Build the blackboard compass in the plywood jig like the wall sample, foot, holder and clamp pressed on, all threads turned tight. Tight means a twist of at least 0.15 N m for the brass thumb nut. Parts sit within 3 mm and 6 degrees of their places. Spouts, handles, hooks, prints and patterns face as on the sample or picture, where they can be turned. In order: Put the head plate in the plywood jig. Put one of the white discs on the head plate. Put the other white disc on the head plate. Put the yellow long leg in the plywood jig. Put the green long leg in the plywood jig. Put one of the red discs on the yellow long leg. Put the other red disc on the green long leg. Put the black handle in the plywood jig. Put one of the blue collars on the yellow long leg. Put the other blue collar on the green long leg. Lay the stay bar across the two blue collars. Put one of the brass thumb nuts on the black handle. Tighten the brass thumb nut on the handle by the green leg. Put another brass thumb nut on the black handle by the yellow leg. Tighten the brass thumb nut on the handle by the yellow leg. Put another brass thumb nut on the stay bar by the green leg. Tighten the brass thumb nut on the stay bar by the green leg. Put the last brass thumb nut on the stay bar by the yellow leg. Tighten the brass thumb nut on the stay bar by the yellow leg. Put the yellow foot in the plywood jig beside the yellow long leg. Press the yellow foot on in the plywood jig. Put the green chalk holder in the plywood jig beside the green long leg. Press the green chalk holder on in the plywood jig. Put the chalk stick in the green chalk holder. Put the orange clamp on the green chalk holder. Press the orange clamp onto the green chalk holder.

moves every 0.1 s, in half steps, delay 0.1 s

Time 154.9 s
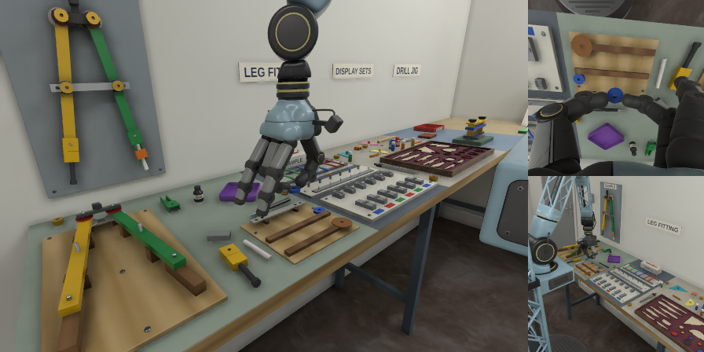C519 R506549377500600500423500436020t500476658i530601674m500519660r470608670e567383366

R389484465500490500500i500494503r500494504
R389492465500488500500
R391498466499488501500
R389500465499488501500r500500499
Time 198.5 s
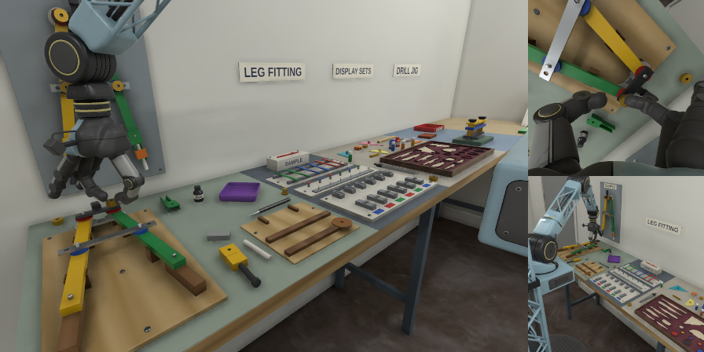C519 R415557384497600501403497524027t500474657i530624657m500524660r470622659e513425366

R489500517500406500500
R488500519500406500500
R488500519500408500500
R487500516500408500500
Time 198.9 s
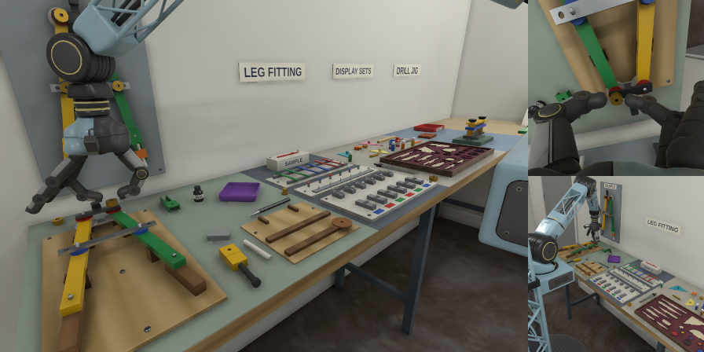C519 R413557387497600499409497458027t500474657i530625657m500524660r470622659e514429375

R493500510500408500500
R499500501500408500500
R500500500500406500500
R501500501500406500500
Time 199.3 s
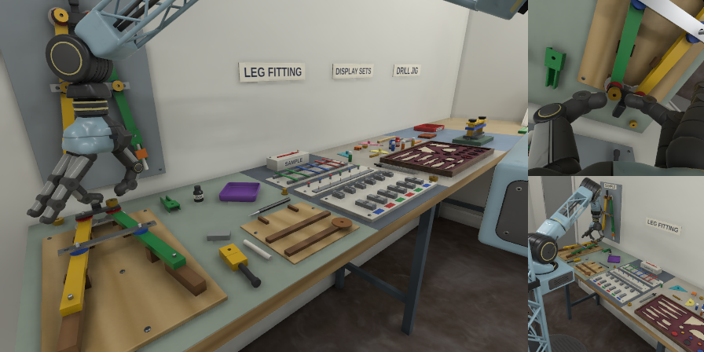C519 R412557388499600497454497411027t500474657i530625657m500524660r470622659e515435383

R500500500500408500500
R500500500500408500500
R501502499500408500500e506526528
R501504501501408501500
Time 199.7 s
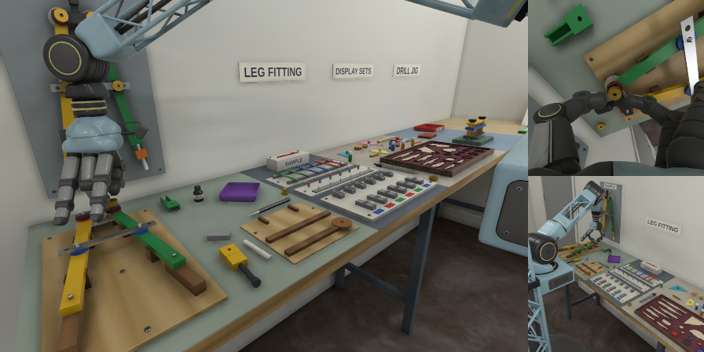C519 R412557388501600497520497402027t500474657i530625657m500524660r470622659e516440389

R501504501501406501500
R500508497500404500500e506538534
R500510500500402500500e512566556
R500510503500410500500e518580565
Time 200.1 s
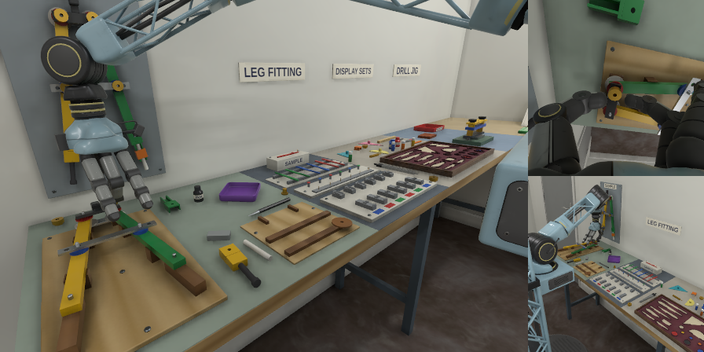C519 R412558388502600499577497436027t500474657i530625657m500524660r470622659e518445394

R500504503499444501500e512554542
hold
hold
hold
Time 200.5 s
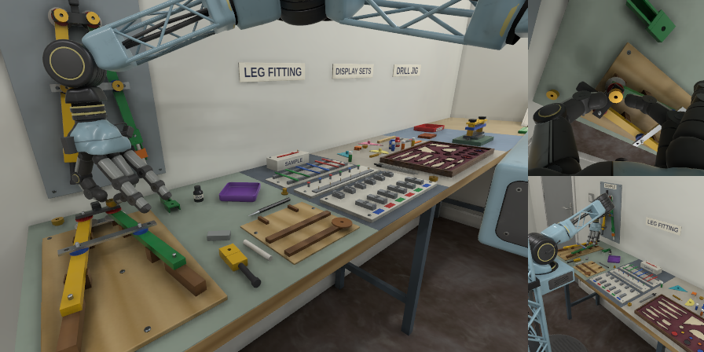C519 R412559388502600499594497466027t500474657i530625657m500524660r470622659e520456403

hold
hold
R500500500500502500500t500502500m500498500r500502498
R501500501500504500500t500505500m500495500
R501500501500506500500
